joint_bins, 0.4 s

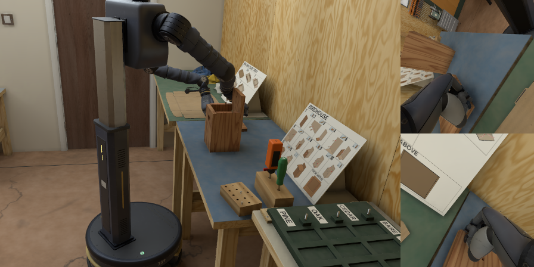R joints 54 12 -89 50 22 -60 96, 643 -138 24, 1 0 -100, 86 -51 1, 0, tips 21 44 80, 16 53 126, 6 43 75, -10 40 66, -22 38 59. L joints 36 7 -56 58 71 -67 -113, 485 -40 24, 30 -19 -94, 70 71 8, 0, tips 21 -44 80, 17 -48 125, 6 -43 74, -10 -40 66, -22 -39 60. Torso joints 859. Base. Camera -845 -1368 723, 64 67 -39, 74 -67 6

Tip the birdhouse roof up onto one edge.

137 153 133 176 132 103 127 0 128 128 128 128 126 128 128 128 128 128 128 128 128 128 128 131 134 127 162 122 115 158 0 128 128 128 128 128 128 128 128 128 128 128 128 128 128 128 128 128 128 128
